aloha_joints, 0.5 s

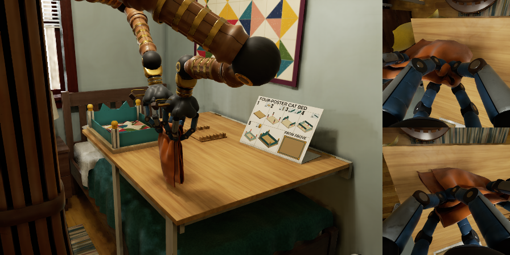R joints 52 63 -120 128 52 -70 39, 422 -43 251, 0 28 -96, 71 68 20, 8, tips 0 -9 179, 13 -4 179, 0 18 179, -17 5 178. L joints 39 90 -136 129 50 -36 60, 423 73 252, 0 -35 -94, -71 67 -24, 12, tips 0 18 179, 17 5 179, 1 -15 178, -14 -3 176. Torso joints 636. Base. Camera -167 -1084 645, 51 81 -29, 85 -53 2
[0.680, 1.572, -2.379, 2.254, 0.876, -0.631, 1.047, 0.06, 0.000, 0.018, 0.179, 0.017, 0.005, 0.179, 0.001, -0.015, 0.178, -0.014, -0.003, 0.176, 0.913, 1.103, -2.091, 2.236, 0.914, -1.215, 0.685, 0.04, 0.000, -0.009, 0.179, 0.013, -0.004, 0.179, 0.000, 0.018, 0.179, -0.017, 0.005, 0.178, 0.636, 0.000, 0.000, 0.000]

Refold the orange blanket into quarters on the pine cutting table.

[0.647, 1.521, -2.380, 2.058, 1.301, -0.561, 0.672, 0.00, 0.000, -0.008, 0.162, -0.019, 0.000, 0.153, 0.000, 0.020, 0.153, 0.015, 0.000, 0.155, 0.860, 1.082, -2.057, 2.039, 1.129, -1.176, 0.535, 0.00, 0.000, 0.016, 0.161, -0.023, 0.000, 0.152, 0.000, -0.018, 0.153, 0.018, 0.000, 0.154, 0.637, 0.000, 0.000, 0.000]
